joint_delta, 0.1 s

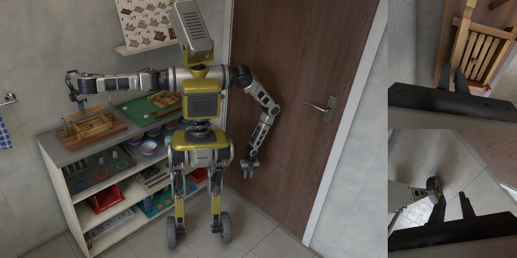R joints 16 44 -112 69 0 -22 106, 80 -330 466, 0 0 -100, 0 -100 0, 30. L joints 72 115 -85 91 98 -78 -80, 198 633 938, 0 0 -100, -82 -57 0, 11. Torso joints 414. Base. Camera -1273 161 1743, 83 -9 -55, -11 -99 0

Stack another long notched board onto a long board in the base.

L499501487491502512489489 B500500500
